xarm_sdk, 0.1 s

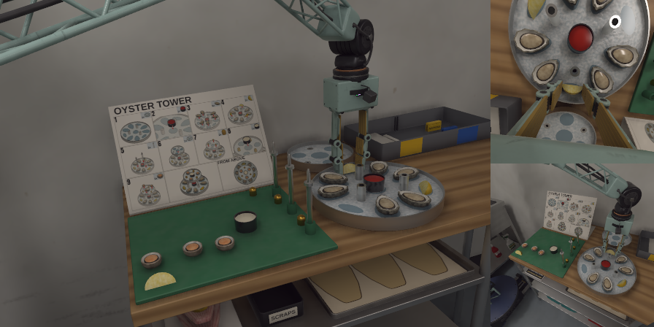R 958 510 54, -1 0 -100, -100 0 1, 54. Base. Camera 400 -396 505, 25 89 -38, 95 -31 -9
arm.set_servo_cartesian([957.6, 509.7, 54.4, 179.6, -0.2, -89.7])
arm.set_gripper_position(263)
base.move(0.0, 0.0, 0.0)

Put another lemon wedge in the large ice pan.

arm.set_servo_cartesian([958.4, 510.6, 52.1, 180.2, 0.1, -89.7])
arm.set_gripper_position(250)
base.move(0.0, 0.1, 0.0)
